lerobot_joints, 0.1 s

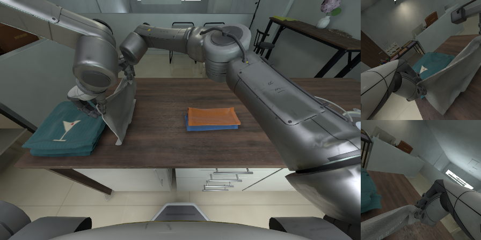R joints 105 7 -89 43 -94 38 -144, 740 281 1047, 19 17 -97, 82 52 25, 0, tips 16 36 133, 26 52 135, 7 52 136, -11 51 132. L joints 133 66 -124 129 -89 92 -31, 446 293 1072, 8 8 -99, -26 -96 -10, 0, tips 18 -45 134, 27 -54 136, 5 -50 134, -11 -51 131. Torso joints 683. Base. Head 0 49. Camera 133 3 1379, 66 0 -75, 0 -100 0
{"right_j1.pos": 104.8, "right_j2.pos": 7.4, "right_j3.pos": -88.7, "right_j4.pos": 43.1, "right_j5.pos": -94.2, "right_j6.pos": 38.3, "right_j7.pos": -144.2, "right_grip.pos": 0, "right_thumb_x.pos": 16.2, "right_thumb_y.pos": 36.2, "right_thumb_z.pos": 133.4, "right_index_x.pos": 25.6, "right_index_y.pos": 51.5, "right_index_z.pos": 134.9, "right_middle_x.pos": 6.6, "right_middle_y.pos": 51.5, "right_middle_z.pos": 135.6, "right_ring_x.pos": -11.3, "right_ring_y.pos": 51.4, "right_ring_z.pos": 131.8, "left_j1.pos": 133.0, "left_j2.pos": 65.8, "left_j3.pos": -124.0, "left_j4.pos": 128.9, "left_j5.pos": -88.6, "left_j6.pos": 92.3, "left_j7.pos": -30.9, "left_grip.pos": 0, "left_thumb_x.pos": 17.6, "left_thumb_y.pos": -44.7, "left_thumb_z.pos": 134.1, "left_index_x.pos": 26.7, "left_index_y.pos": -54.4, "left_index_z.pos": 135.8, "left_middle_x.pos": 5.1, "left_middle_y.pos": -49.6, "left_middle_z.pos": 134.0, "left_ring_x.pos": -11.1, "left_ring_y.pos": -50.8, "left_ring_z.pos": 131.0, "t1.pos": 683.4, "forward.pos": 0.0, "left.pos": 0.0, "turn_left.pos": 0.0, "pan.pos": 0.0, "tilt.pos": 48.7}

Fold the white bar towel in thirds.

{"right_j1.pos": 103.5, "right_j2.pos": 10.6, "right_j3.pos": -90.6, "right_j4.pos": 48.4, "right_j5.pos": -96.5, "right_j6.pos": 36.6, "right_j7.pos": -140.7, "right_grip.pos": 0, "right_thumb_x.pos": 20.6, "right_thumb_y.pos": 74.4, "right_thumb_z.pos": 114.4, "right_index_x.pos": 17.4, "right_index_y.pos": 29.3, "right_index_z.pos": 122.9, "right_middle_x.pos": 5.3, "right_middle_y.pos": 39.5, "right_middle_z.pos": 128.3, "right_ring_x.pos": -11.3, "right_ring_y.pos": 51.3, "right_ring_z.pos": 131.8, "left_j1.pos": 130.9, "left_j2.pos": 60.2, "left_j3.pos": -123.7, "left_j4.pos": 128.7, "left_j5.pos": -87.7, "left_j6.pos": 89.9, "left_j7.pos": -25.7, "left_grip.pos": 0, "left_thumb_x.pos": 22.5, "left_thumb_y.pos": -84.4, "left_thumb_z.pos": 111.2, "left_index_x.pos": 17.7, "left_index_y.pos": -29.5, "left_index_z.pos": 122.5, "left_middle_x.pos": 4.8, "left_middle_y.pos": -39.8, "left_middle_z.pos": 128.2, "left_ring_x.pos": -11.1, "left_ring_y.pos": -51.0, "left_ring_z.pos": 131.1, "t1.pos": 684.0, "forward.pos": 0.0, "left.pos": 0.0, "turn_left.pos": 0.0, "pan.pos": 0.1, "tilt.pos": 48.6}
